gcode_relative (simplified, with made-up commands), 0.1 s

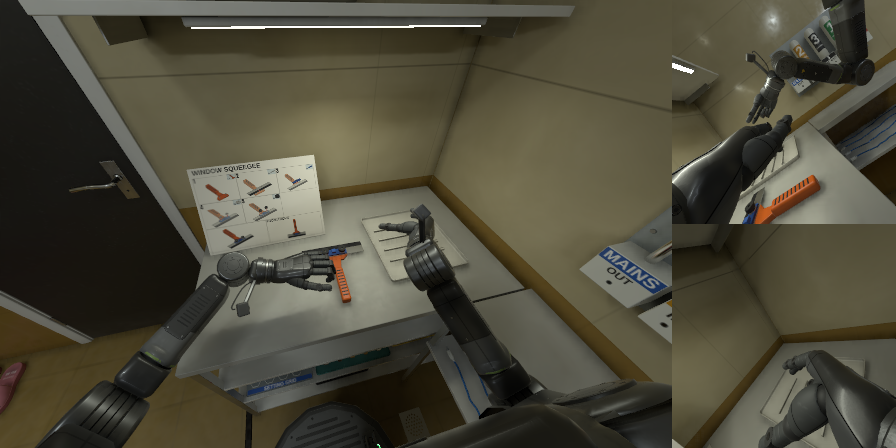R 483 -307 1019, 88 23 -42, 26 -97 0, 96, tips 15 -9 124, 24 103 125, 6 103 126, -10 40 66, -21 39 60. L 405 -66 902, -8 -60 -79, 5 79 -61, 0, tips 64 -96 80, 23 -81 105, 5 -84 111, -13 -79 106, -31 -68 91. Base. Head -14 42. Camera 78 -21 1435, 71 -18 -68, -25 -97 0

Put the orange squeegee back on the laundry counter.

M2
